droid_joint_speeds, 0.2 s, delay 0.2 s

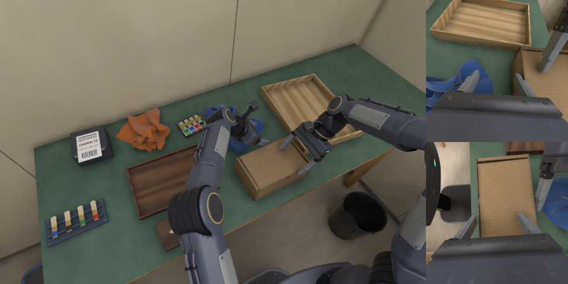R joints -21 26 -42 96 28 69 58, 457 -221 99, 1 50 -87, 100 2 2, 93. L joints -17 68 17 48 13 54 105, 605 -191 78, 0 -74 -67, -100 0 0, 79. Torso joints 425. Base. Camera 205 203 778, 51 -26 -82, -43 -90 1

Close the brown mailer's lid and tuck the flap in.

[0.01, -0.15, -0.05, -0.14, -0.06, 0.24, 0.08, 0.34, -0.02, -0.11, -0.03, -0.21, 0.00, 0.29, 0.10, 0.28, 0.000, 0.000, 0.000, 0.00]
